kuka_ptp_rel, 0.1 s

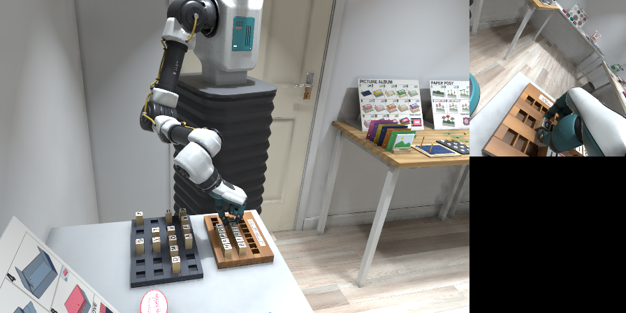R joints 3 22 97 57 -81 -68, 406 -244 29, 7 3 -100, 35 94 5, 7, tips 15 31 125, 15 62 126, 7 45 62, -10 43 56, -22 42 51. Torso joints 460. Base. Camera 1031 -716 578, -73 55 -41, 57 82 7

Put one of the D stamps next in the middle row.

PTP_REL {A1 -0.07, A2 0.14, A3 0.49, A4 0.08, A5 -0.19, A6 0.38}
GRIP(9.4)
SET_thumb({thumb_x -0.2, thumb_y -1.3, thumb_z 0.3})
SET_index({index_x -0.2, index_y 1.4, index_z 0.4})
